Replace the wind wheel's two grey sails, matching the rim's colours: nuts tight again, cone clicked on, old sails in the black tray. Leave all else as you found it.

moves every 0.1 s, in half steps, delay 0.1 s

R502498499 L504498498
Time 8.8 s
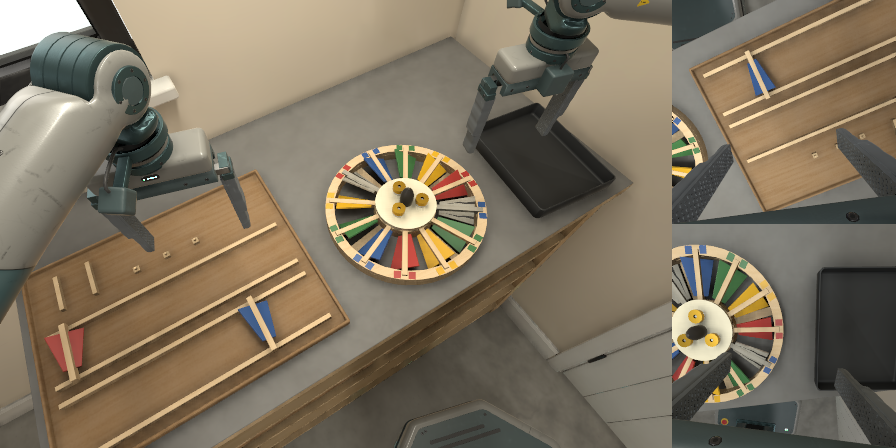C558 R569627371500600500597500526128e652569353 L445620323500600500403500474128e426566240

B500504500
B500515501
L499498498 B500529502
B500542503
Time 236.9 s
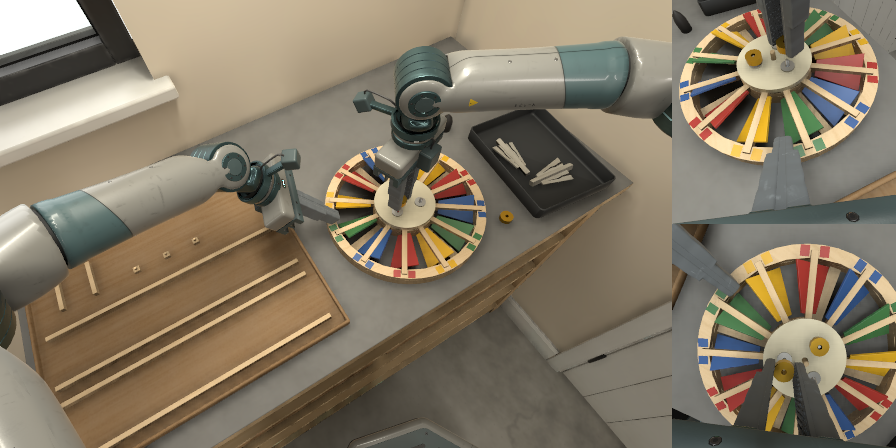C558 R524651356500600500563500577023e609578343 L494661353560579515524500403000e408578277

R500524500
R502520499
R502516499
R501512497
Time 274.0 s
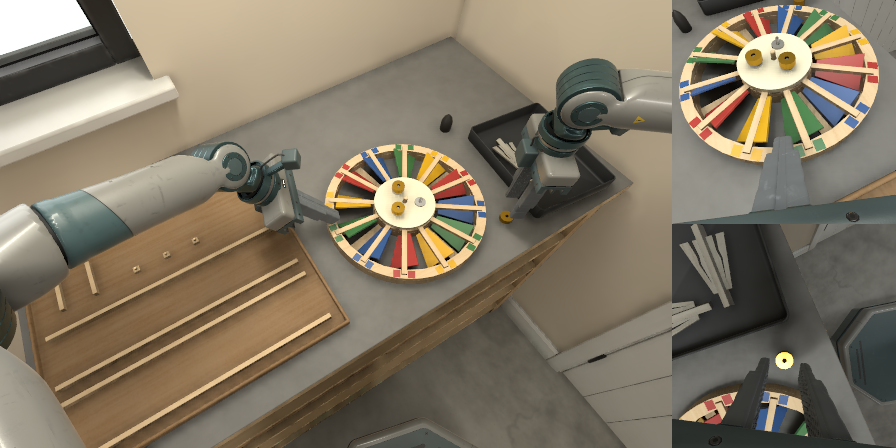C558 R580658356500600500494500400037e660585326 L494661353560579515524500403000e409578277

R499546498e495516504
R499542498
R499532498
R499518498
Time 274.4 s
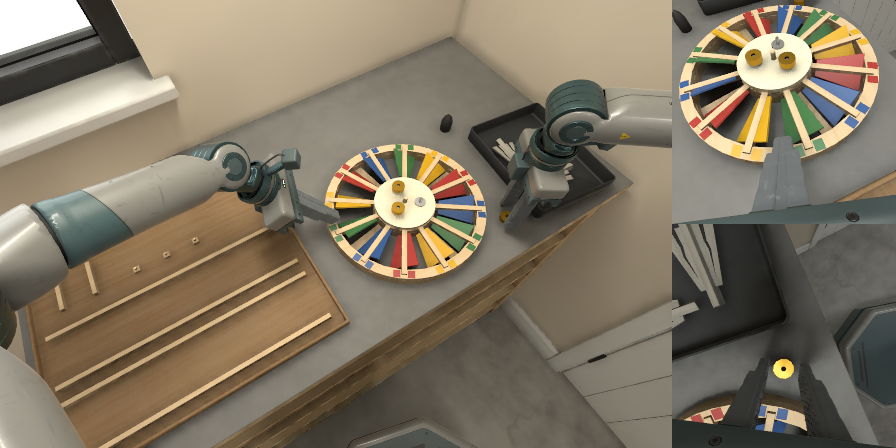C558 R580666356500600500494500400037e659588326 L494661353560579515524500403000e408578277

hold
R499502498
hold
hold
hold
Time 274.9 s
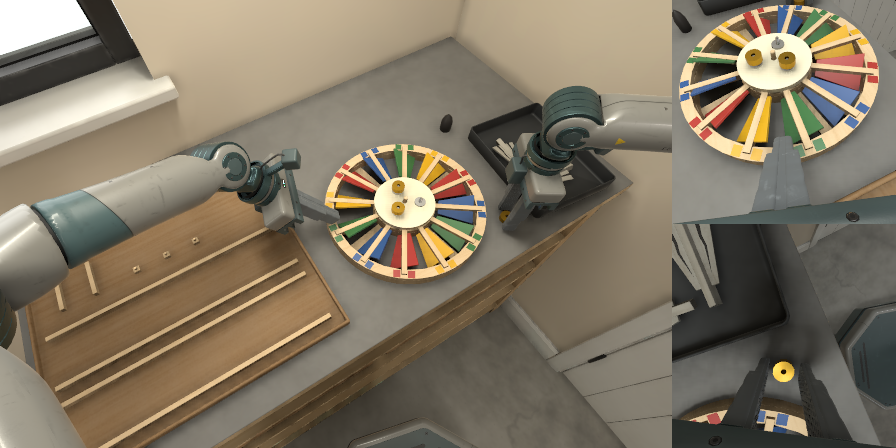C558 R580668356500600500494500400037e659589326 L494661353560579515524500403000e408578277

hold
R500498500500500500463
hold
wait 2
R499486498
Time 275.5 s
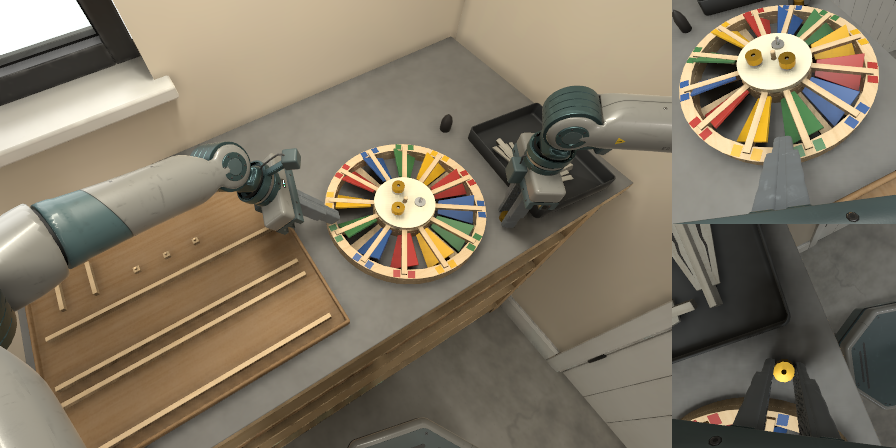C558 R580668356500600500494500400024e659589326 L494661353560579515524500403000e408578277

R499464498
R499440498
R497426499500498500500
R487424499500476500500
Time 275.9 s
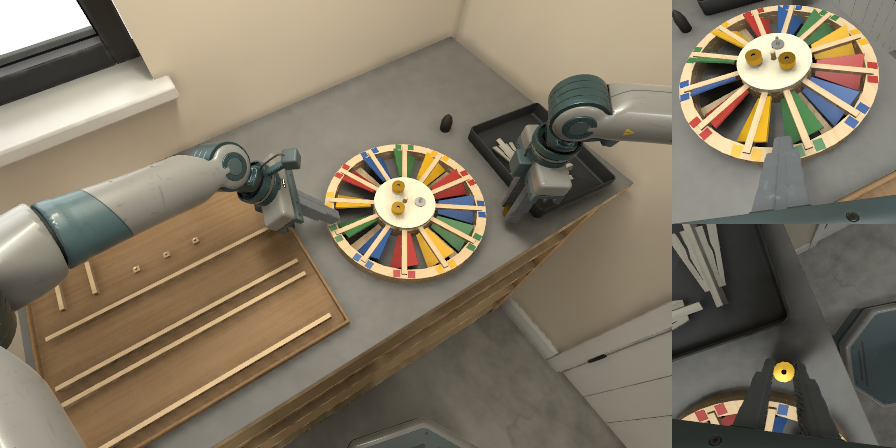C558 R580661356500600500494500400024e659587326 L494661353560579515524500403000e408578277

R466432502500440500500
R448450505500404500500e454476529
R435472506500382500500e441484534
R431488508500374500500e436490534
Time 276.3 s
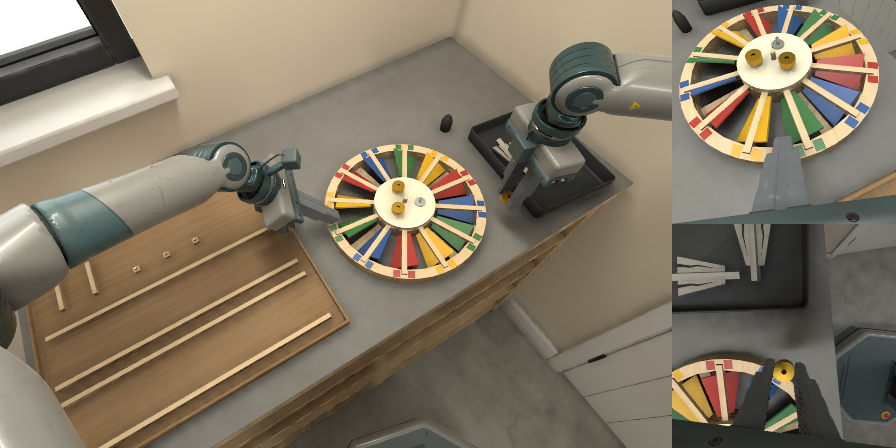C558 R572650357500600500542500409024e653581330 L494661353560579515524500403000e409577277

R429498507502372499500 Le504510505
R430498509502370499500
R430498509500370500500
R431500506500370500500
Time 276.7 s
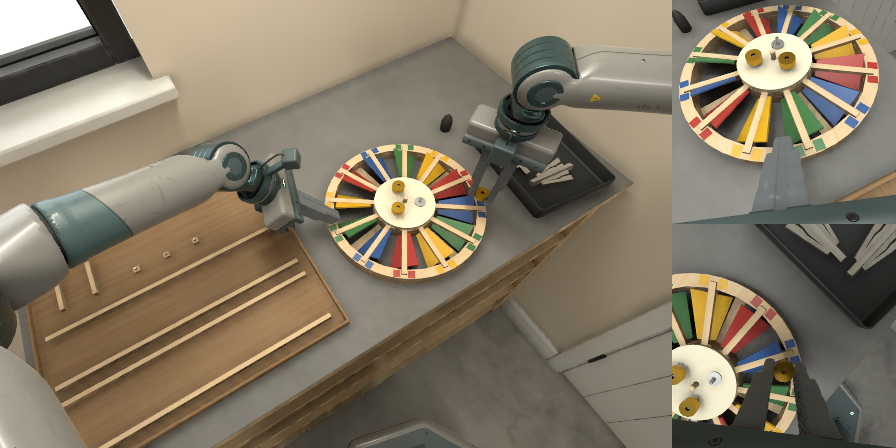C558 R562650358500600500590500457024e645580334 L494661353560579515524500403000e409578277

R431498506500370500500
R430498509501368502500
R430498509501368502500
R433500507500374500500
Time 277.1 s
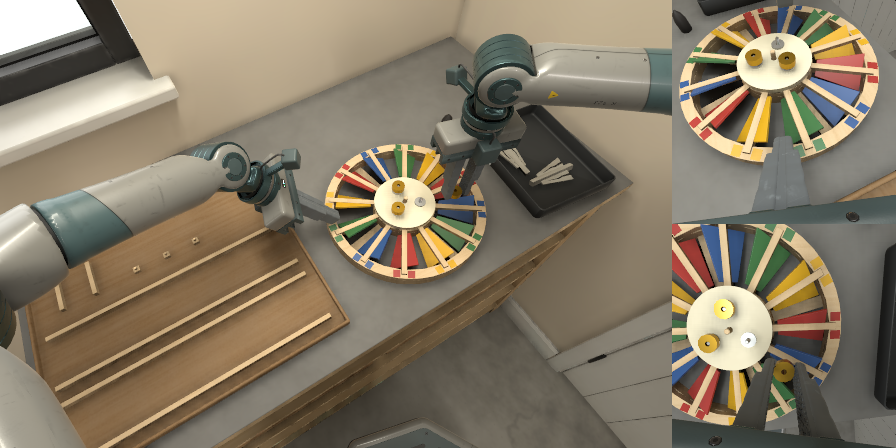C558 R549650360500600500594500535024e633582338 L494661353560579515524500403000e409578277

R437498505502382499500e435502517
R448498505502402499500e445498513
R460496504503424501500
R475498502501452502500
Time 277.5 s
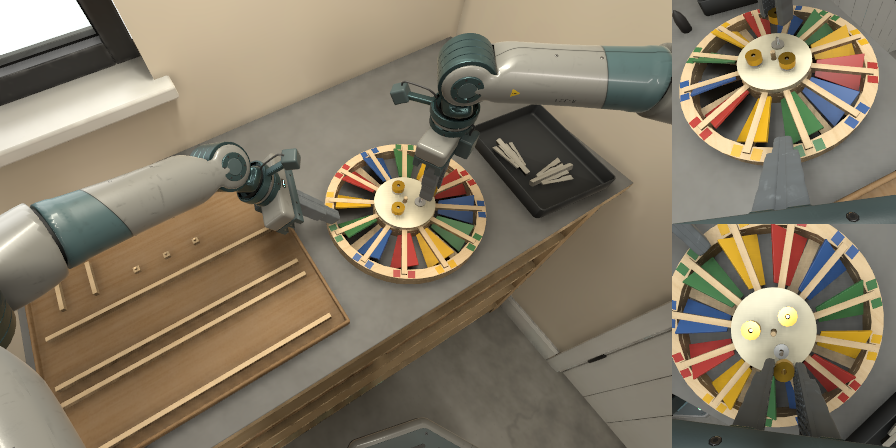C558 R538650361500600500551500586024e622582341 L494661353560579515524500403000e409578277

R489498500501474502500
hold
R502498499500498500500
hold
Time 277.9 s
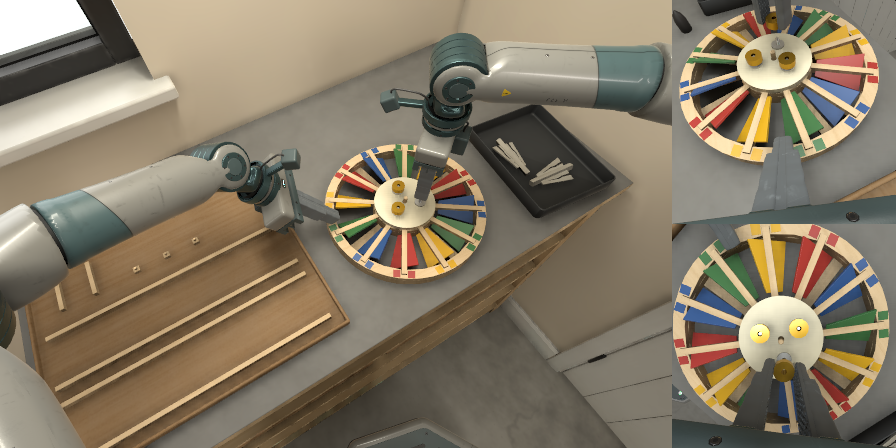C558 R536650361500600500536500593024e619582342 L494661353560579515524500403000e408578277

hold
R499512498
R499524498
R499530498
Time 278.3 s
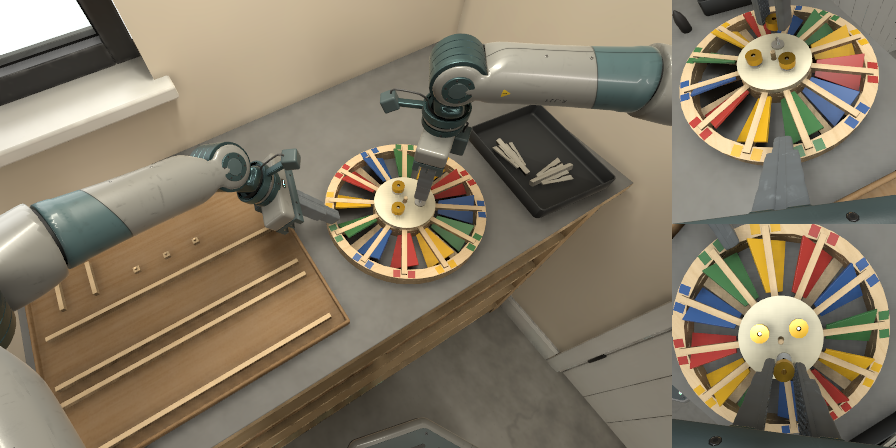C558 R536651361500600500537500593024e619583342 L494661353560579515524500403000e408578277

R502524499
R501520497
R501518497
hold
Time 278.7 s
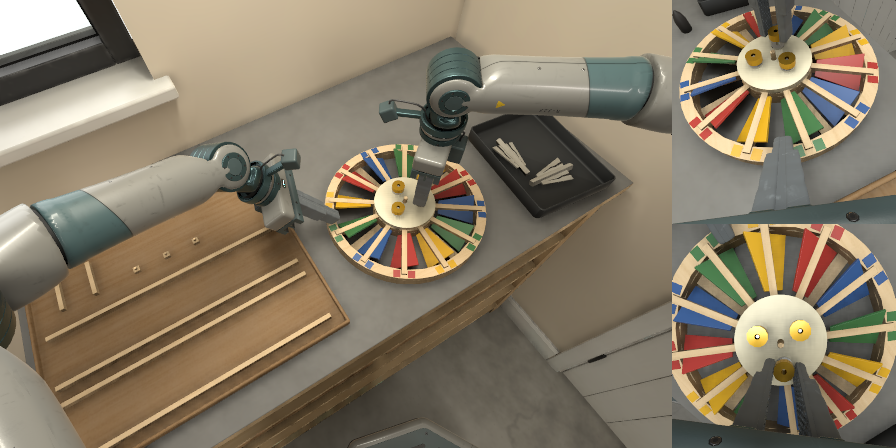C558 R536656361500600500537500593024e619585342 L494661353560579515524500403000e408578277

R500504500500508500500
R500500500500546500500
R500500500500592500500
R500500500500624500500
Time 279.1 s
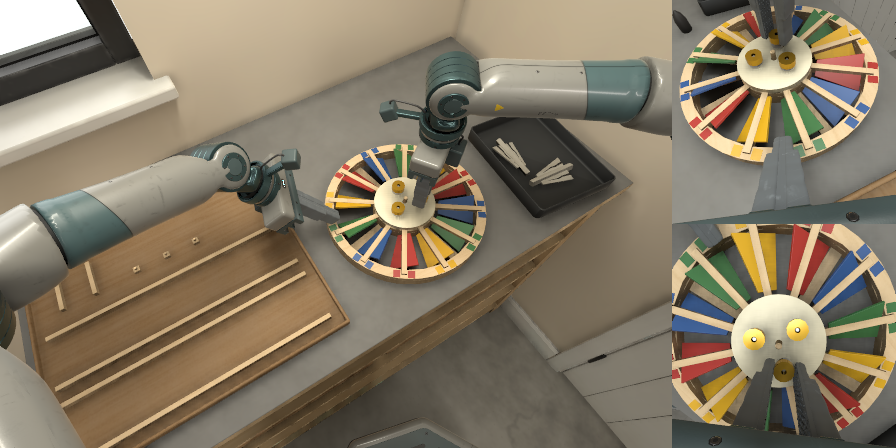C558 R536657361500600500558500582024e619586342 L494661353560579515524500403000e409578277

R500500500500636500500e498500501
R500500500500638500500
R500500500500640500500
R500500500500640500500
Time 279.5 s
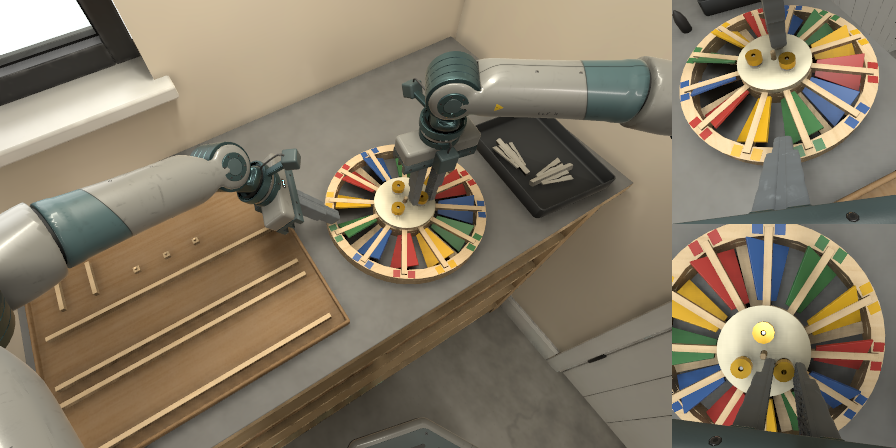C558 R536657361500600500597500523024e619586342 L494661353560579515524500403000e409577277

R500500500500640500500e498498501 Le503506503
R500500500500638500500
R500500500500638500500
R500500500500638500500
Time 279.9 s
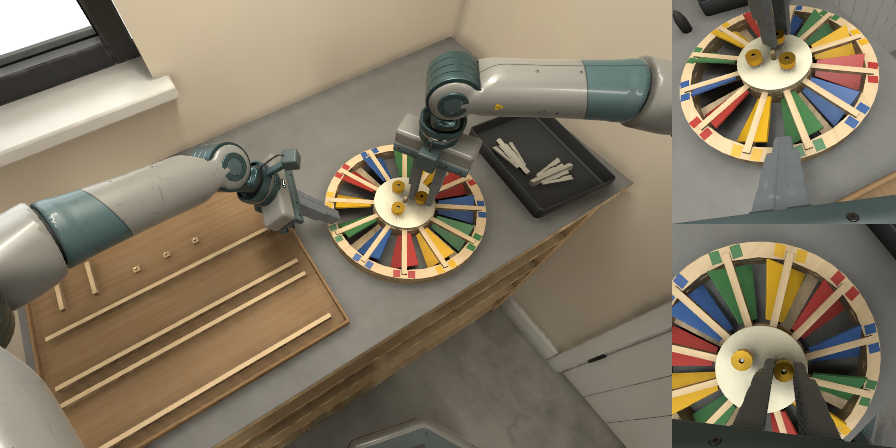C558 R536657361500600500581500442024e619586342 L494661353560579515524501403000e409577277

R500500500500640500500
R500500500500640500500
R500500500500640500500e496498502 Le504508505
R500500500502638499500
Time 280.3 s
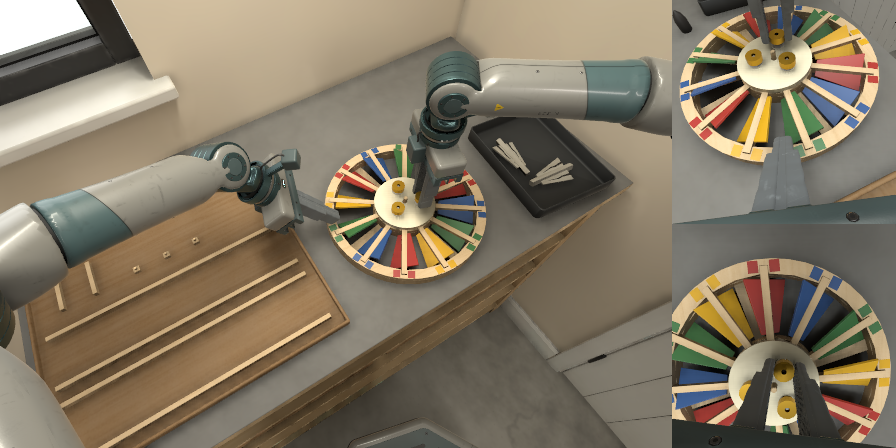C558 R536657361500600500510500400024e619586342 L494661353560579515524500403000e409577277

R500500500502638499500
R500500500500638500500
R499500498500640500500
R499500498502640499500e500500500
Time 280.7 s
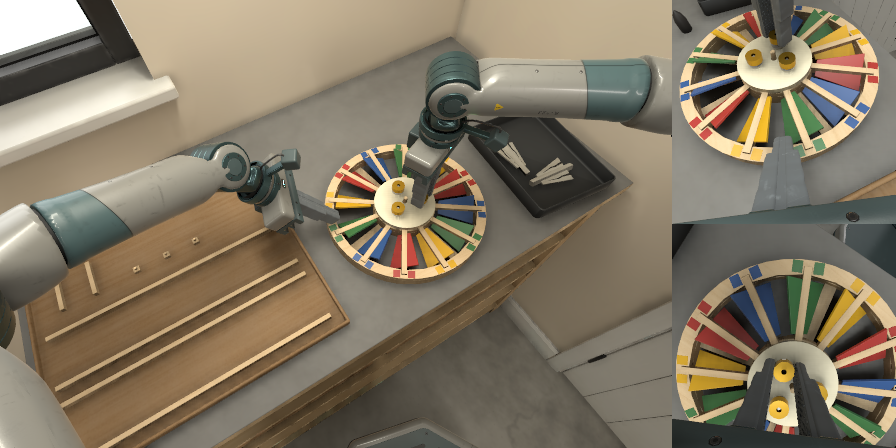C558 R536657361500600500432500427024e619586342 L494661353560579515524500403000e409578277

R499500498502640499500
R500500500502638499500
R500500500500638500500e496498500 Le504506505
R500500500500638500500
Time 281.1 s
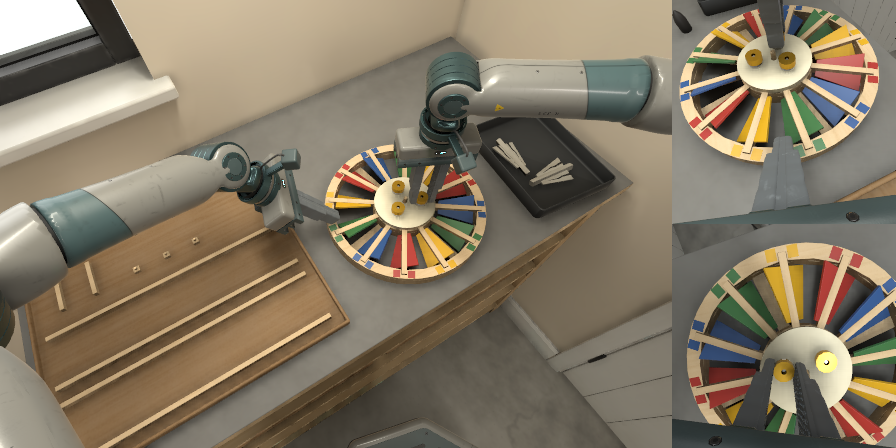C558 R536657361500600500400500502024e619586342 L494661353560579515524500403000e409577277

R500500500500640500500
R500500500500640500500
R500500500500632500500
R500500500500592500500
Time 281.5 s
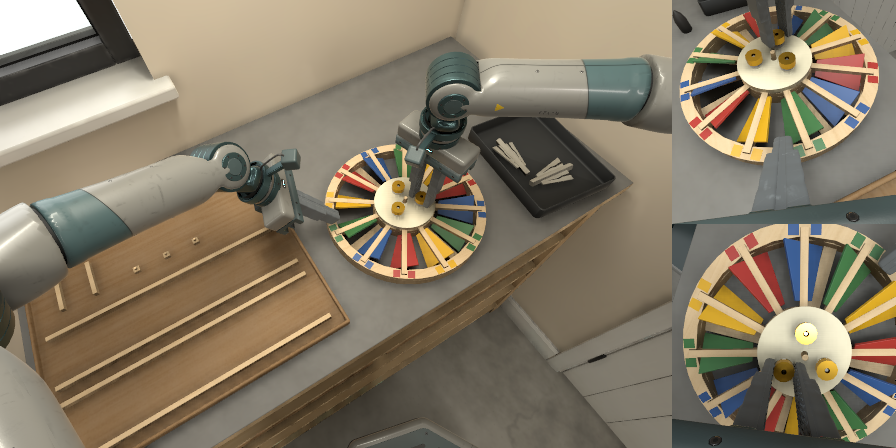C558 R536657361500600500444500583024e619585342 L494661353560579515524500403000e409577277

hold
R500500500500514500500
hold
hold
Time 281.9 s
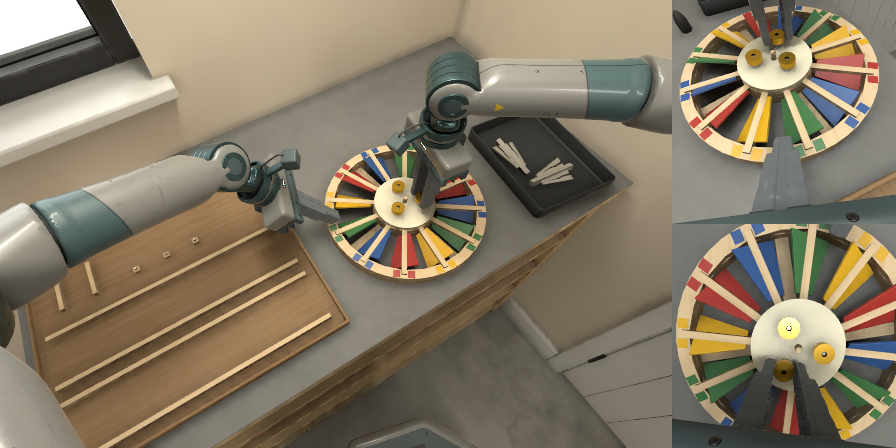C558 R536657361500600500462500592024e619585342 L494661353560579515524500403000e409577277

R500500500500500500510
R500500500500500500508
hold
hold
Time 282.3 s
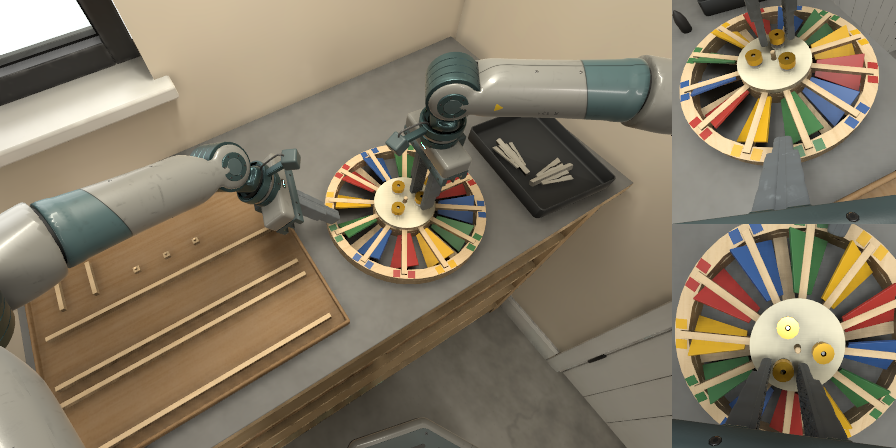C558 R536657361500600500462500592032e619585342 L494661353560579515524500403000e409577277

hold
R501492497
R501488497500492500500
R501488497500454500500e494488501
R502494499500410500500
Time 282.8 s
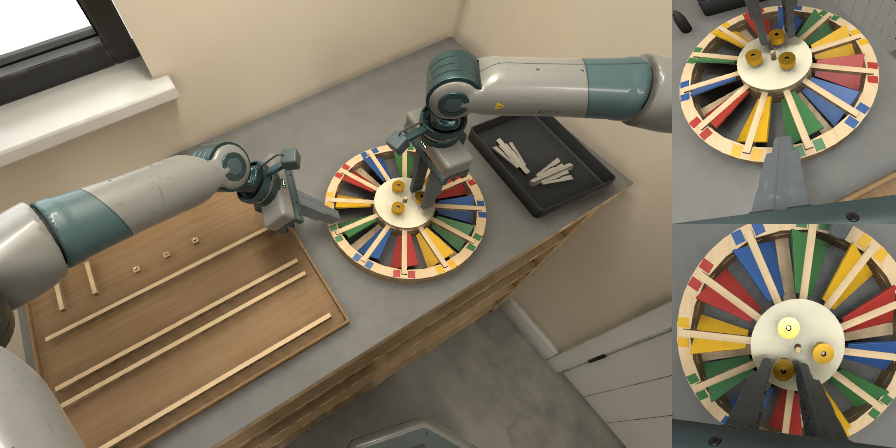C558 R536656361500600500459500591032e619585342 L494661353560579515524500403000e409577277

R500498500500378500500
R500498500500366500500
R501498497500364500500
R501498497500364500500
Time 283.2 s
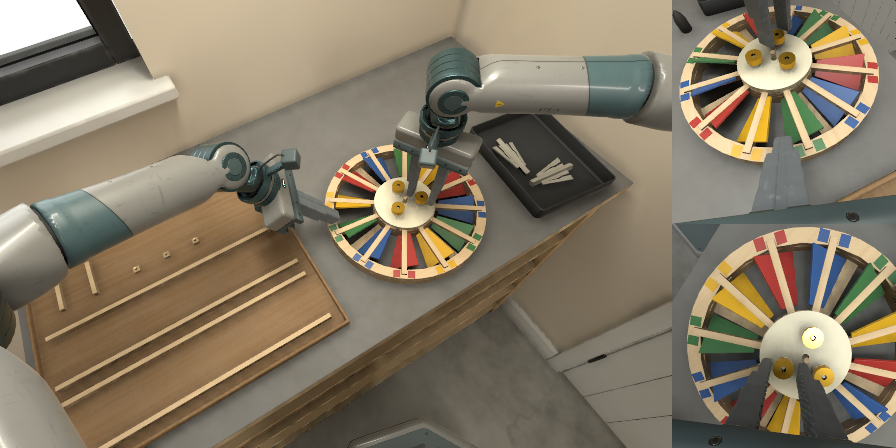C558 R536656361500600500405500532032e619585342 L494661353560579515524500403000e409578277

R501498497500364500500
R499500498500364500500e500498500
R499500498500364500500
R499498498500364500500
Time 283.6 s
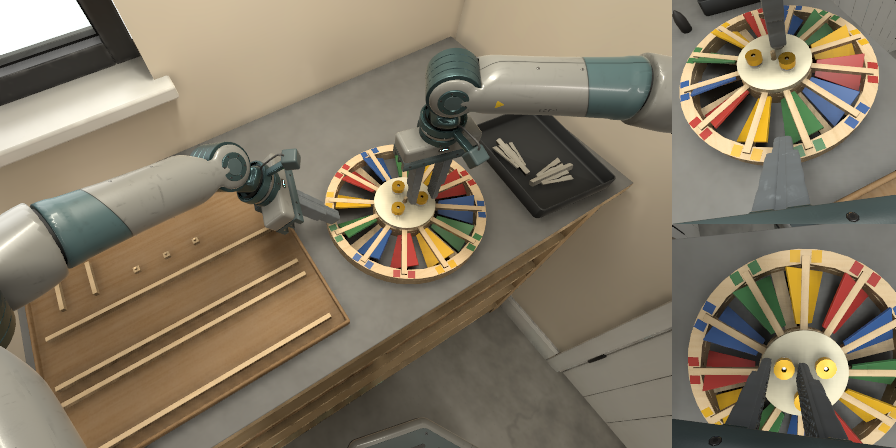C558 R536656361500600500408500461032e619585342 L494661353560579515524500403000e409578277

R501500497500364500500
R502498499500364500500
R502500499500364500500
R500498500500364500500
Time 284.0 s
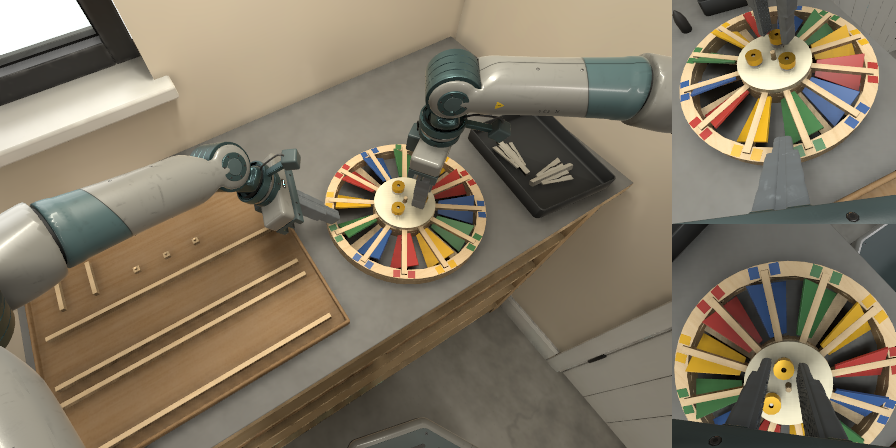C558 R536656361500600500467500406032e619585342 L494661353560579515524500403000e409577277

R499498498500364500500
R499498498500364500500e500502500
R501498497500364500500
R502498499500364500500
